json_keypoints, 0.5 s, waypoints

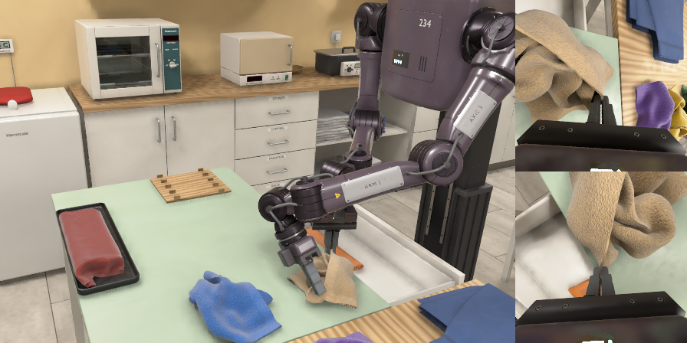R 363 41 816, 0 0 -100, 92 -38 0, 3. L 498 192 836, -27 50 -82, 15 87 47, 3. Base. Camera 1042 944 1482, -42 -82 -38, -89 45 2
{"right": {"points": [363.7, 41.8, 936.3, 352.8, 45.6, 816.3, 373.7, 36.9, 816.3]}, "left": {"points": [530.4, 132.2, 934.8, 499.7, 201.7, 841.3, 496.3, 182.1, 830.6]}, "base": [0.0, 0.0, 0.000]}

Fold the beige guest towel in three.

{"right": {"points": [362.1, 41.9, 936.5, 351.4, 45.9, 816.4, 372.9, 37.0, 816.5]}, "left": {"points": [529.4, 134.7, 935.4, 498.7, 204.6, 842.1, 495.1, 184.4, 831.1]}}
